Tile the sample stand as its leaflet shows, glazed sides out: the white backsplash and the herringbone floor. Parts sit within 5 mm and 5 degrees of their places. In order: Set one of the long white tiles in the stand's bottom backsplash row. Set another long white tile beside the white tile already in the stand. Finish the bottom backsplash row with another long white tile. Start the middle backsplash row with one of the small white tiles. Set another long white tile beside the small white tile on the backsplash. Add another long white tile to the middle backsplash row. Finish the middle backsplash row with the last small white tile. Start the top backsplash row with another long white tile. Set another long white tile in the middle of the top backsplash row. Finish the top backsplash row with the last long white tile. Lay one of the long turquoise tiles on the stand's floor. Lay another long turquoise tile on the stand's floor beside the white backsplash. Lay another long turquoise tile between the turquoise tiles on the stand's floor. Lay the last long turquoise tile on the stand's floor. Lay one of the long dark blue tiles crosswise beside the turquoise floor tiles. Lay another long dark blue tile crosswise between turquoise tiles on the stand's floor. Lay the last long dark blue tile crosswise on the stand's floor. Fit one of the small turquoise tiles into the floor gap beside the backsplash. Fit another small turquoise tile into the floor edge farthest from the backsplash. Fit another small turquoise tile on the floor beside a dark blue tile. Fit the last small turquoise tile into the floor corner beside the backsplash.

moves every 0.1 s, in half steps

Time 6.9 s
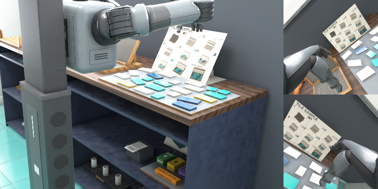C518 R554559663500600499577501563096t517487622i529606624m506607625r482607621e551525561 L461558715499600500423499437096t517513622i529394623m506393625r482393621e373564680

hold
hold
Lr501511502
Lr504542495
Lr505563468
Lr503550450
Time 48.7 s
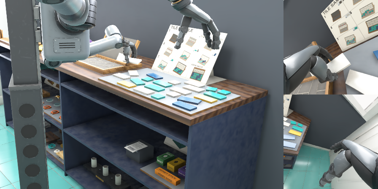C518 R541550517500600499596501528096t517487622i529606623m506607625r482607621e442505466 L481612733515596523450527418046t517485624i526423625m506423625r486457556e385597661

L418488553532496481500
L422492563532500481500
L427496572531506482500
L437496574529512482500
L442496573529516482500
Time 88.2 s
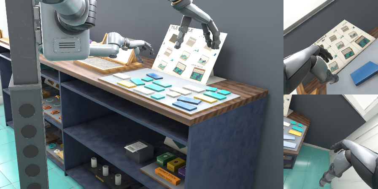C518 R541550517500600499596500528096t517487622i529606623m506607625r482607621e442505466 L508606713547585525425553460056t517490623i527417625m506417625r487460567e377584678

L572512419489502521500
L573510417487500521500
L573510417487496521500
L574512420489494521500
L574512420489492521500
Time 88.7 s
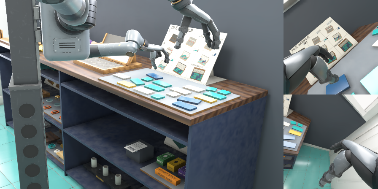C518 R541550517500600499596501528096t517487622i529606623m506607625r482607621e442505466 L528610691529594516418533453056t517490623i527417625m506417625r487460567e403589684

L572512419488490519500e618522481
L572512419488488519500e620516471
L572512419487486521500e621510457
L575512418485484520500e619500447
L575512418486482518500
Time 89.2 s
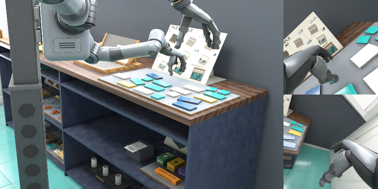C518 R541550517500600499596500528096t517487622i529606623m506607625r482607621e442505466 L545614670511599508421513441056t517490623i527417625m506417625r487460567e436593674

L572512419489482517500
L569514420490486513500
L563518424493488508500
L545524447496494505500
L525528469497498501500e527486487
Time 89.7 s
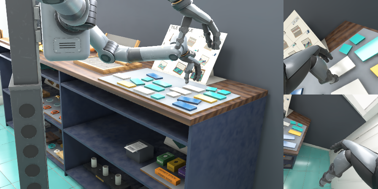C518 R541550517500600499596501528096t517487622i529606623m506607625r482607621e442505466 L563619649498600501428499431056t517490623i527417625m506417625r487460567e459587657

L511520489e508492506
L502510501
L500502500
hold
hold
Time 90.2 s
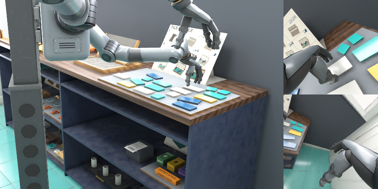C518 R541550517500600499596501528096t517487622i529606623m506607625r482607621e442505466 L564621649499600500428500430056t517490623i527417625m506417625r487460567e460586658

hold
L499500502
hold
hold
hold
L498512499
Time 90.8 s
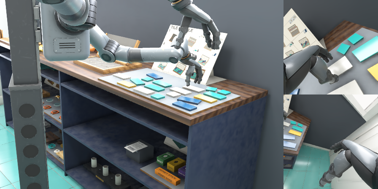C518 R541550517500600499596501528096t517487622i529606623m506607625r482607621e442505466 L563622649499600500428500430056t517490623i527417625m506417625r487460567e460587658

L496524500497500501500
L496528500
L497526501
L498516499
hold
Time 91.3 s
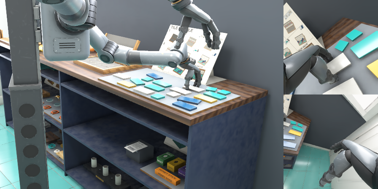C518 R541550517500600499596501528096t517487622i529606623m506607625r482607621e442505466 L563627649499600499428499430056t517490623i527417625m506417624r487460567e459588658

hold
Lt500497500i500502500m500503500
Lt500491500i499508500m500508500
Lt500488500i499511500m500512500
Lt500489500i499512500m500512500
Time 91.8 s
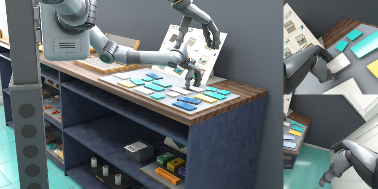C518 R541550517500600499596501528096t517487622i529606623m506607625r482607621e442505466 L563627649499600500428499430046t517485624i526422625m506422625r487460567e459588658

Lt500499500i500500499m500501500
Lt501494499i500500499m500501499r500500499
Lt501489498i500501499m500503498r500500497
Lt501488499i500503500
Lt500489499i500505500m500506499r500500497
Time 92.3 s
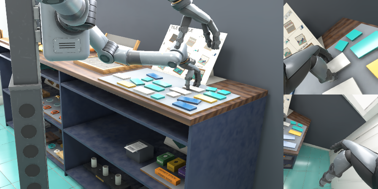C518 R541550517500600499596501528096t517487622i529606623m506607625r482607621e442505466 L563627649499600500428499430046t517484624i526421625m506422624r487460564e459588658

Li500506500r500500497
Lr500500497
Lr500500497
hold
Lr500499497
L499494502
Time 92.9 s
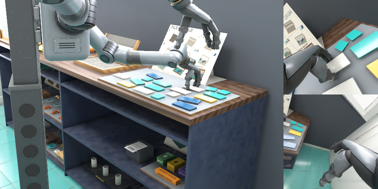C518 R541550517500600499596501528096t517487622i529606623m506607625r482607621e442505466 L563627649499600499428499430046t517484624i526422625m506422624r487460560e459588658

L498474504
L484456517r500499499
L462448541
L441456560
L430470571i500505499r500499499
